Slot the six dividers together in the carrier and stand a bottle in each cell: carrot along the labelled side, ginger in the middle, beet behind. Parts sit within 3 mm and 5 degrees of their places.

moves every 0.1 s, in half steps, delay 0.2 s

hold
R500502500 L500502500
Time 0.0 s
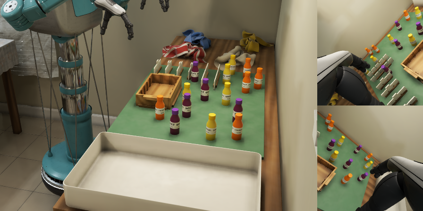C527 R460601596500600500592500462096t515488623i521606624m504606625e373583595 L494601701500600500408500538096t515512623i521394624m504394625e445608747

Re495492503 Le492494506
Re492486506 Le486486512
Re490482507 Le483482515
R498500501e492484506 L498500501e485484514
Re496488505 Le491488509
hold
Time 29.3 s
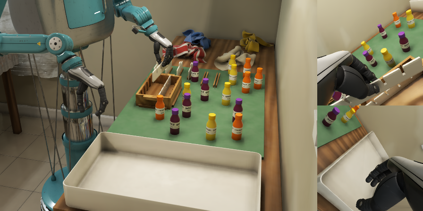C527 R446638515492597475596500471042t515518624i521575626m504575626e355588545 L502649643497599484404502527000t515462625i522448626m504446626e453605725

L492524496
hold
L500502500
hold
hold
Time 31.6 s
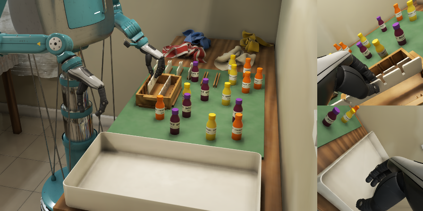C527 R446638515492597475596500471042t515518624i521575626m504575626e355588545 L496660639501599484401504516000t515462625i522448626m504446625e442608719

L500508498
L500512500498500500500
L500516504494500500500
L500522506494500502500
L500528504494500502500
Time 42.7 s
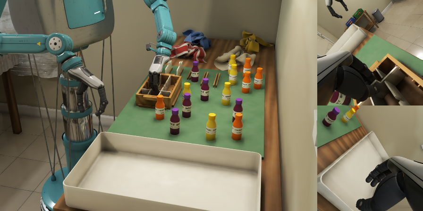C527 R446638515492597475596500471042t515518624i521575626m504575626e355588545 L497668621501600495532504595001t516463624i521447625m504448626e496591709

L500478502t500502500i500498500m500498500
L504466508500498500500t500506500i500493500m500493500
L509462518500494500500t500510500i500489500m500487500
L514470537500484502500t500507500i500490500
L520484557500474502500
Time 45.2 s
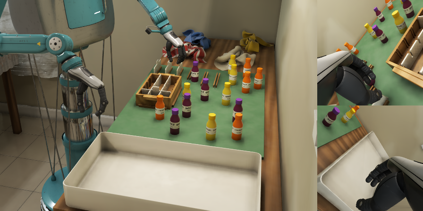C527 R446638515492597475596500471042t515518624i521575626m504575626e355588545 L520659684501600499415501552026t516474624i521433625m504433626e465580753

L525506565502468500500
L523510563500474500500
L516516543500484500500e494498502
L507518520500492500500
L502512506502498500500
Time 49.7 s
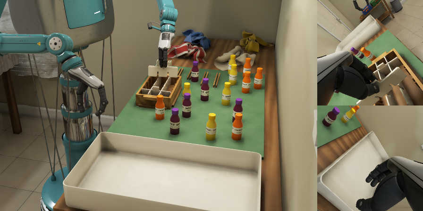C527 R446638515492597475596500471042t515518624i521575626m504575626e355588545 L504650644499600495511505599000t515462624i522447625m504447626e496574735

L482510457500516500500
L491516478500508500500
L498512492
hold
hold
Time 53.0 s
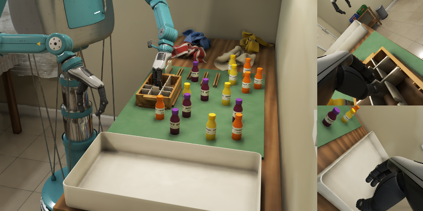C527 R446638515492597475596500471042t515518624i521575626m504575626e355588545 L500668632501600495526505597000t515462624i522447625m504447626e494588719

L502492500t500502500i500498500m500498500
L500478502t500502500i500498500m500497500
L502464510500496500500t500505500i500494500m500493500
L503460520500492500500t500510500i500489500m500489500
L508470538500482500500t500508500i500489500m500490500
L510484554502472502500i499493500
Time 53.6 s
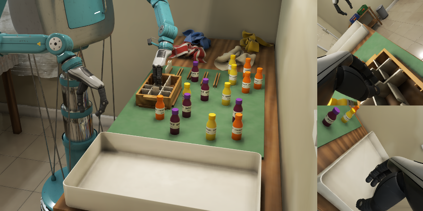C527 R446638515492597475596500471042t515518624i521575626m504575626e355588545 L501663634501600495524504597011t515467625i522442625m504441626e495585723

L511494560502466502500
L509498560500462502500
L510500558500460500500
L510500558500460500500
L511500558500460502500
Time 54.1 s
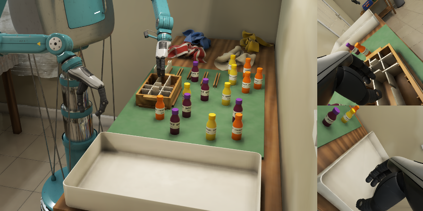C527 R446638515492597475596500471042t515518624i521575626m504575626e355587545 L503659646501600496500504600026t515474625i521433625m504433626e492580735

L511500558502460502500
L511502558502460500500
L511502558502460500500
L511500558502462500500
L511500558502462500500
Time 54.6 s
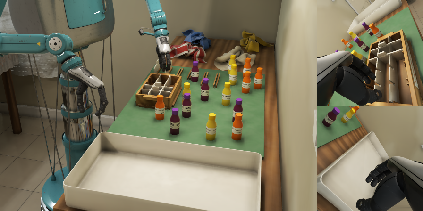C527 R446638515492597475596500471042t515518624i521575626m504575626e355587545 L506659662501600497464503593026t515474625i521433625m504432626e480578747

L511500558500460500500
L511502558500460500500
L511500558502460502500
L510500556502460502500
L510500558502460500500
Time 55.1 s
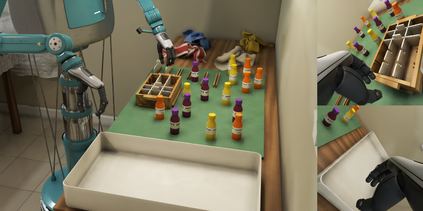C527 R446638515492597475596500471042t515518624i521575626m504575626e355587545 L508659677501600498433502574026t515474625i521433625m504432626e465578754

L511502558502460500500
L510500558502462500500
L511502560502462500500
L511504562502466500500
L511508562502472500500
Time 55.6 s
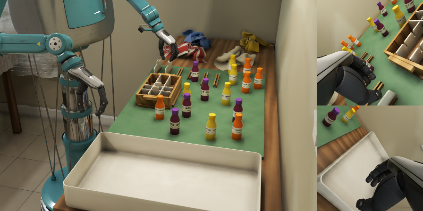C527 R446638515492597475596500471042t515518624i521575626m504575626e355587545 L511659692500600499411501546026t515474625i521433625m504432626e449580756

L508516544502482500500
L505520522500490500500
L502514506
hold
L500500500
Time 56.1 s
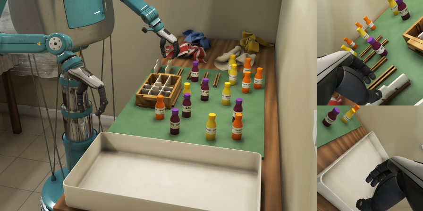C527 R446638515492597475596500471042t515518624i521575626m504575626e355588545 L514663705500600500403500525026t515474625i521433625m504432626e441581754

hold
hold
L498514500t500493500i500505500m500506500
L496530500
L496534500i500506500m500506500
L500530500t500494500i500506500m500506500
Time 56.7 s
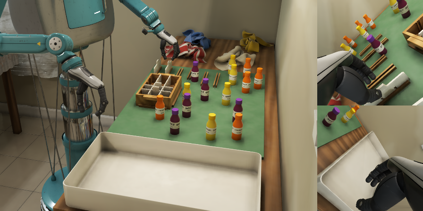C527 R446638515492597475596500471042t515518624i521575626m504575626e355588545 L513665705500600500403500525021t515471625i521435626m504435626e441582754

L500518500t500495500i500506500m500506500
Lt500495500i500506500m500506500
Lt500494500i500506500m500506500
Lt500494500i500506500m500506500
Lt500495498i500503498m500502498
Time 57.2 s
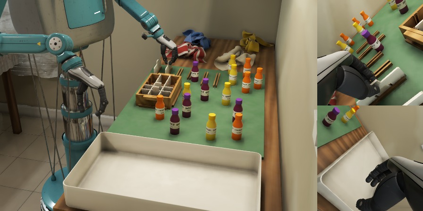C527 R446638515492597475596500471042t515518624i521575626m504575626e355588545 L513670705500600500403500525004t515463625i521444626m504444626e440585751

Lt501489495i500506497m500503497
Lt502482492i499509495m500505496
L500498500i499510496
L500488500i499511496m501507497
L500476498
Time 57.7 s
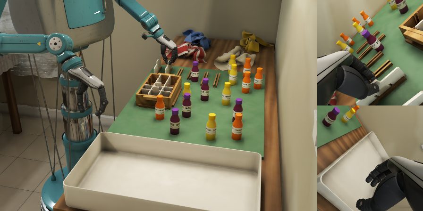C527 R446638515492597475596500471042t515518624i521575626m504575626e355588545 L513670705500600500403500525000t515461624i521446625m504445625e440585751

L500458492500508500500
L497446484500518500500
L497450472500528500500
L494462460498534500500
L492474454498538500500
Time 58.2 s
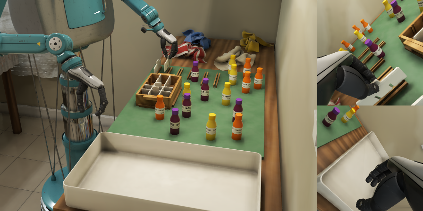C527 R446638515492597475596500471042t515518624i521575626m504575626e355588545 L513660703501600500406500534000t515461624i521446626m505446625e442580756

L490480454498538500500
L492486452498538500500
L492490450498538500500
L492492450498538500500
L492492450498538500500
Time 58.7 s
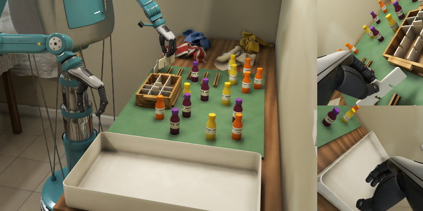C527 R446638515492597475596500471042t515518624i521575626m504575626e355588545 L510654689501600499425501566000t515461624i521446626m505446625e460570760

L492494450498538500500
L492494450498538500500
L492494450498538500500
L492496452498540500500
L492496452498540500500
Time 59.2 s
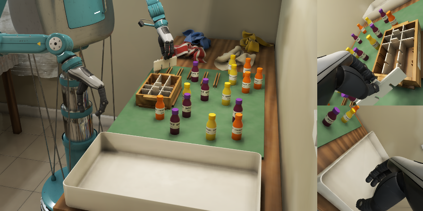C527 R446638515492597475596500471042t515518624i521575626m504575626e355588545 L508653677501600498449502586000t515461624i521446626m505446625e474566757

L494494452498538500500
L494492452498538500500
L492494450498538500500
L492494450498538500500
L492494450498538500500
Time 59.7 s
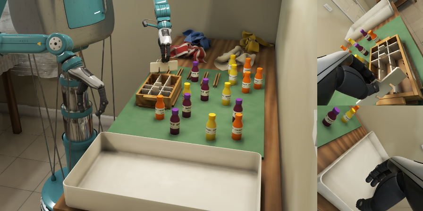C527 R446638515492597475596500471042t515518624i521575626m504575626e355588545 L506651665500600496482503598000t515461624i521446626m505446625e490563749

L492494448498538500500
L490496446500538500500
L490498444500534500500
L490502446498528500500
L492508460498518500500
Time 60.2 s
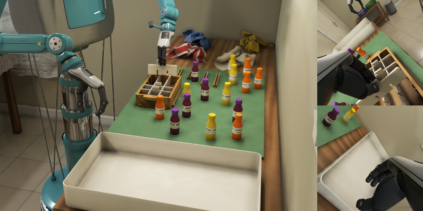C527 R446638515492597475596500471042t515518624i521575626m504575626e355588545 L504650651499600496516504599000t515461624i521446626m505446625e497569739

L495514478500510500500
L498512492
L500504498
hold
hold
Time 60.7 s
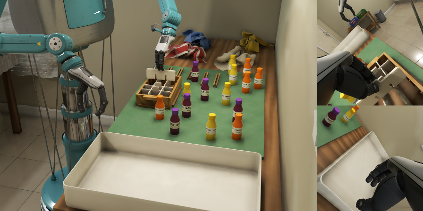C527 R446638515492597475596500471042t515518624i521575626m504575626e355588545 L502653644498600496528505596000t515461624i521446626m505446625e498575731

L504508502496498500500
L506514502
L504512502496498502500
hold
L500500500500500500500
hold
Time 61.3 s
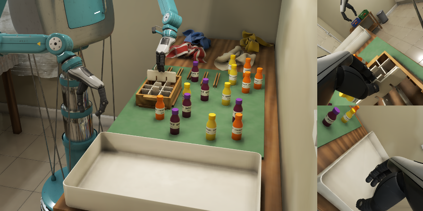C527 R446638515492597475596500471042t515518624i521575626m504575626e355588545 L503655644497600493527507596000t515461624i521446626m505446625e498576731

hold
L498500500
hold
L498506500
L500510500
L500512500
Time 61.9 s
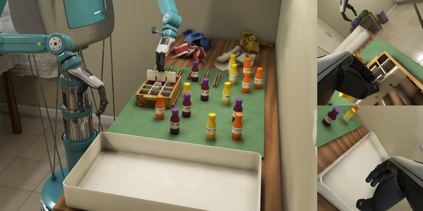C527 R446638515492597475596500471042t515518624i521575626m504575626e355588545 L503655644498600493527507596000t515461624i521446626m505446625e497576731

L500512500
L500512500
L500512500
L500514500
L500518500
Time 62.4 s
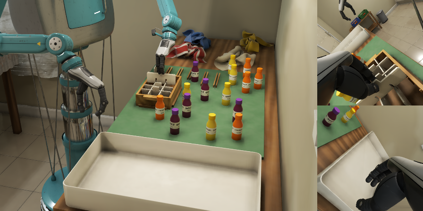C527 R446638515492597475596500471042t515518624i521575626m504575626e355588545 L503658644498600493527507596000t515461624i521446626m505446625e497578730

L500526500
L498532500
L498534500
L500532500502500500500
L500520500
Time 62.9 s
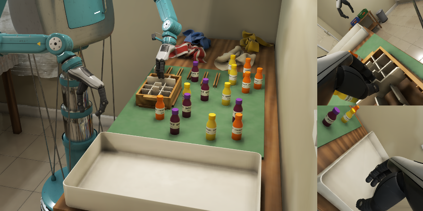C527 R446638515492597475596500471042t515518624i521575626m504575626e355588545 L503663644498600493527507596000t515461624i521446626m505446625e496581728

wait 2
Lt501488496i499509496m500504498
Lt500496499i500503499m500502499
Lt500501500i500499500m500499500
Lt500501500i500499500
L500490500t500501500i500498500m500498500
L500476502t500502500i500498500m500497500
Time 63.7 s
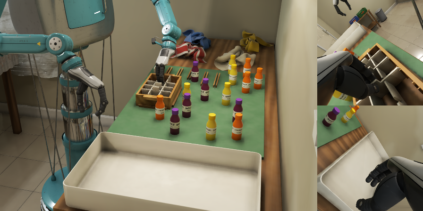C527 R446638515492597475596500471042t515518624i521575626m504575626e355588545 L503668644498600494527506596002t515462624i521445626m504445626e495583727

L500464508500496500500t500506500i500494500m500494500
L499462520500490502500t500511500i500489500m500489500
L498474536500480502500t500509500
L498486548500472500500i500494500
L498494554502466500500
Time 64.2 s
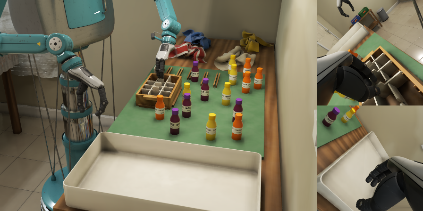C527 R446638515492597475596500471042t515518624i521575626m504575626e355588545 L503661646497600494524506597015t515468625i521438626m504438626e496579731

L496498552502462502500
L496500550500460502500
L496500550500460502500
L496500550502460502500
L496500550502460500500
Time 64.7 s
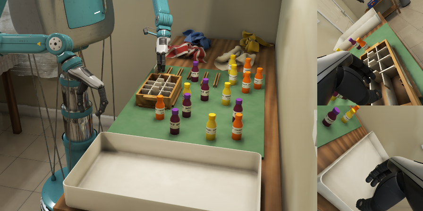C527 R446638515492597475596500471042t515518624i521575626m504575626e355587545 L502659659499600494493505600026t515473624i521433626m504432626e491571743

L496500550502460500500
L496502552504460500500
L498502552504460500500
L498502552502460500500
L496500552502460500500
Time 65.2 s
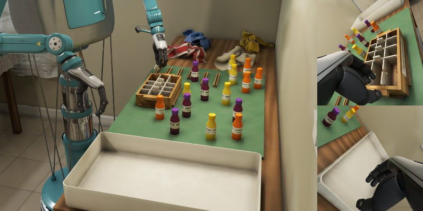C527 R446638515492597475596500471042t515518624i521575626m504575626e355587545 L501659672499600495458504591026t515473624i521433626m504432626e474572754

L496500552502460500500
L496500550504460500500
L498502550504460502500
L498502552502462502500
L496502552502462500500
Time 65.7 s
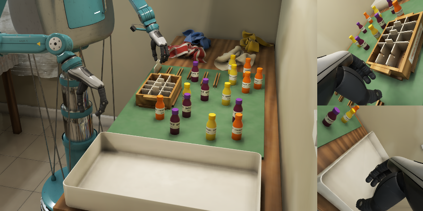C527 R446638515492597475596500471042t515518624i521575626m504575626e355587545 L500659688500600498426502567026t515473624i521433626m504432626e447576758

L496500552502460500500
L496500550502460500500
L496504554504466500500
L498510554504472500500
L498516540502480500500
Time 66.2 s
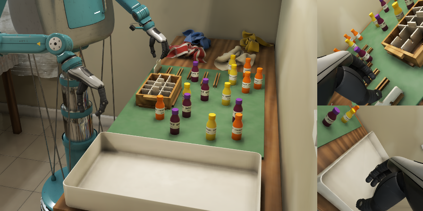C527 R446638515492597475596500471042t515518624i521575626m504575626e355587545 L500659700500600498408500540026t515473624i521433626m504432626e431578755

L499520520
L500514506500498500500
hold
L500500500
hold
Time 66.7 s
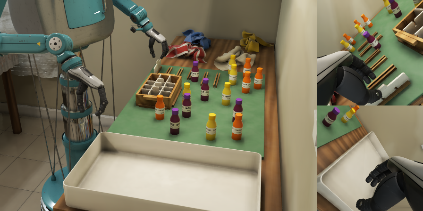C527 R446638515492597475596500471042t515518624i521575626m504575626e355588545 L499663709500600500403500526026t515473624i521433626m504432626e424579753

hold
L498514500500498500500t500494500i500506500m500506500
L498530500500498498500
L498534498i500506500m500506500
L500528500t500495500i500506500m500506500
L500516500t500496500i500506500m500506500
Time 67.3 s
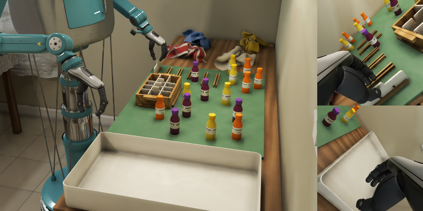C527 R446638515492597475596500471042t515518624i521575626m504575626e355588545 L499667709500600500403500525016t515469625i521438626m504437626e424581751

L500506500t500496500i500507500m500506500
Lt500495500i500507500m500506500
Lt500495500i500506500m500506500
Lt500499499i500503499m500501499
Lt501493497i499506497m500502498
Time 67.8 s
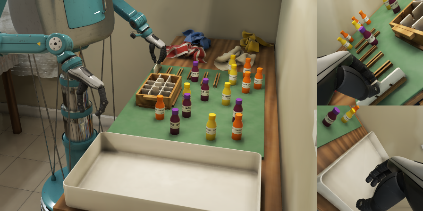C527 R446638515492597475596500471042t515518624i521575626m504575626e355588545 L499670709500600500403500525003t515464625i521446627m504446626e424583749

Lt501485494i499508496m500504497
Lt502480492i499509495m500505497
L500490500t502481493m500504498
L500476500500502500500
L500458494500508500500t502483494
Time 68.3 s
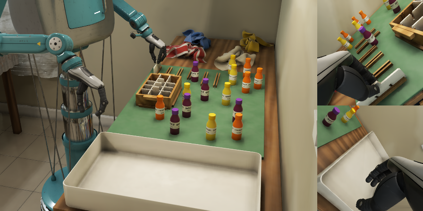C527 R446638515492597475596500471042t515518624i521575626m504575626e355588545 L499670709500600500403500525000t515463624i521448626m504448625e424583749

L501448488500518500500
L503452476500528500500
L505464468500534500500
L504474462498538500500
L504480460498538500500
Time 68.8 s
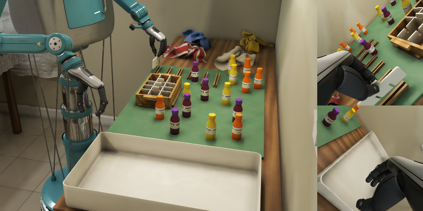C527 R446638515492597475596500471042t515518624i521575626m504575626e355588545 L499659705501600500408501539000t515462624i521447625m504447625e428576756

L504486460498538500500
L506488458498538500500
L506490458498538500500
L506492456498538500500
L506492456498538500500
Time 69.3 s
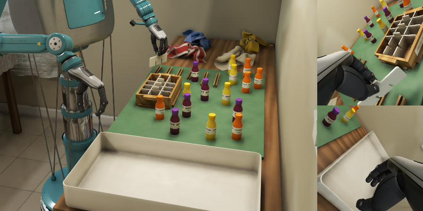C527 R446638515492597475596500471042t515518624i521575626m504575626e355588545 L501654694501600498427502568000t515462624i521447625m504447625e447568762

L506494456498540498500
L504494456498540500500
L504494456498538500500
L506494456498538500500t501485494m500506497
L506494458498538500500
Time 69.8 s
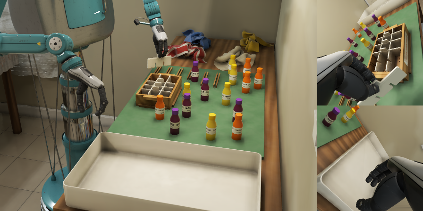C527 R446638515492597475596500471042t515518624i521575626m504575626e355588545 L502653682501600497456503590000t515462624i521447625m504447625e471562760

L506494460500536500500e566486463
L506494462500536500500e549498466
L506494458498538500500
L506494458498538498500
L506494454498538498500
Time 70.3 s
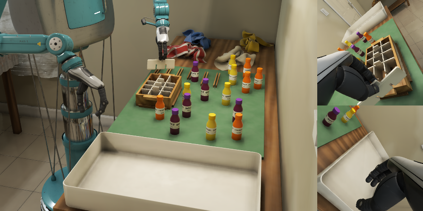C527 R446638515492597475596500471042t515518624i521575626m504575626e355588545 L504651671500600496491504600000t515462624i521447625m503447625e492558750

L504496452498538500500
L504498450498534500500
L504500450498530500500
L504506462500520500500
L503512478500510500500
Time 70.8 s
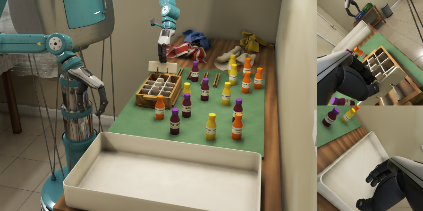C527 R446638515492597475596500471042t515518624i521575626m504575626e355588545 L505651658499600495523505597000t515462624i521447625m503447625e495567741

L500512492500504500500
hold
L500500500
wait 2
L500508498500500494500
L500516498500500492500
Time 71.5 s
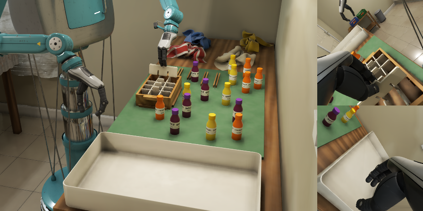C527 R446638515492597475596500471042t515518624i521575626m504575626e355588545 L505652655499600495528505596000t515462624i521447625m503447625e496571739

L500512498500500494500
L500504500
hold
hold
hold
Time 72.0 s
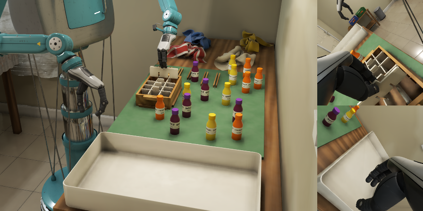C527 R446638515492597475596500471042t515518624i521575626m504575626e355588545 L506655655503600495528504596000t515462624i521447625m503447625e495572738

L498500500500502500500
hold
hold
Lt501485495m501507496
hold
hold
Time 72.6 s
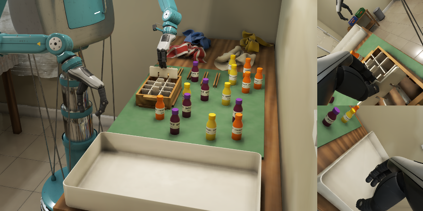C527 R446638515492597475596500471042t515518624i521575626m504575626e355588545 L505655655503600495529504596000t515462624i521447625m504447624e495572738

L500506500
L500512502
L500514502
L500512500
L500512500
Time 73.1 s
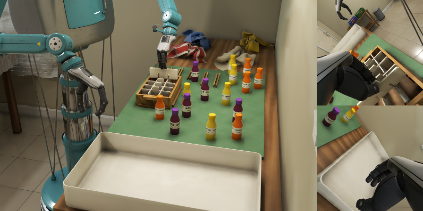C527 R446638515492597475596500471042t515518624i521575626m504575626e355588545 L505656655503600495529504596000t515462624i521447625m504448624e495572738

L500512500
L500514500
L500518500
L500524500
L502532500
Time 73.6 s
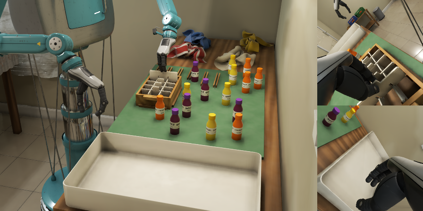C527 R446638515492597475596500471042t515518624i521575626m504575626e355588545 L505660655503600495529504596000t515462624i521447625m504448624e494575737

L500534500
L500532500
L500520500
hold
hold
